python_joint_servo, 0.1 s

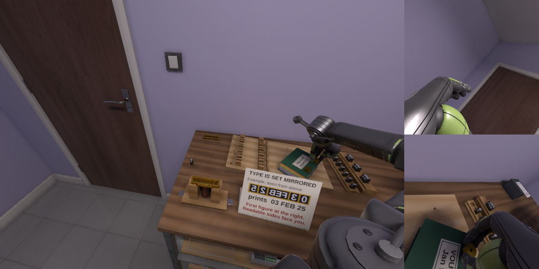R joints 80 102 -97 87 -126 74 -85, 253 -735 75, -1 0 -100, -17 -99 0, 14, tips 15 33 123, 24 60 125, 6 64 125, -9 40 63, -21 39 57. L joints 20 38 58 140 69 -71 78, 341 376 493, 75 -65 12, -57 -73 -38, 96, tips 15 12 123, 21 -106 124, 4 -106 125, -13 -107 122, -28 -104 102. Torso joints 437. Base. Head -33 36. Camera 93 -50 572, 68 -44 -59, -54 -84 0
right.servo_j([1.401, 1.788, -1.687, 1.523, -2.192, 1.293, -1.486])
right.gripper.move(0.014)
right.move_thumb(0.015, 0.033, 0.123)
right.move_index(0.024, 0.060, 0.125)
right.move_middle(0.006, 0.064, 0.125)
right.move_ring(-0.009, 0.040, 0.063)
right.move_little(-0.021, 0.039, 0.057)
left.servo_j([0.353, 0.655, 1.008, 2.447, 1.207, -1.235, 1.366])
left.gripper.move(0.096)
left.move_thumb(0.015, 0.012, 0.123)
left.move_index(0.021, -0.106, 0.124)
left.move_middle(0.004, -0.106, 0.125)
left.move_ring(-0.013, -0.107, 0.122)
left.move_little(-0.028, -0.104, 0.102)
torso.move(0.437)
base.move(0.000, 0.000, 0.000)
head.move(-0.575, 0.628)

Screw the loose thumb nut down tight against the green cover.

right.servo_j([1.384, 1.629, -1.646, 1.333, -2.106, 1.575, -1.160])
right.gripper.move(0.000)
right.move_thumb(0.017, 0.054, 0.115)
right.move_index(0.022, 0.050, 0.121)
right.move_middle(0.005, 0.051, 0.120)
right.move_ring(-0.009, 0.040, 0.060)
right.move_little(-0.020, 0.040, 0.055)
left.servo_j([0.352, 0.653, 1.010, 2.446, 1.209, -1.235, 1.363])
head.move(-0.572, 0.627)
